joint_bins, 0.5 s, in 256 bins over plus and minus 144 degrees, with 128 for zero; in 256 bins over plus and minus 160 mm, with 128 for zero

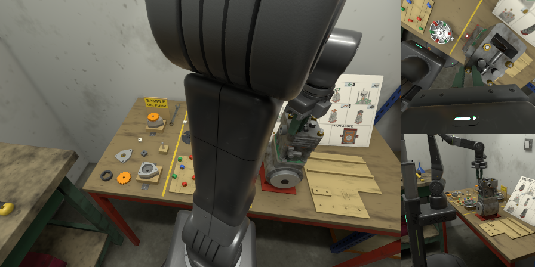R joints 24 6 97 0 76 115, 340 -198 1131, 0 -1 -100, 65 -76 1, 17. Torso joints 474. Base. Head 9 46. Camera -90 12 1517, 69 11 -72, 15 -99 0

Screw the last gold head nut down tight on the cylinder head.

128 128 128 128 128 77 40 128 128 128 128 128 128
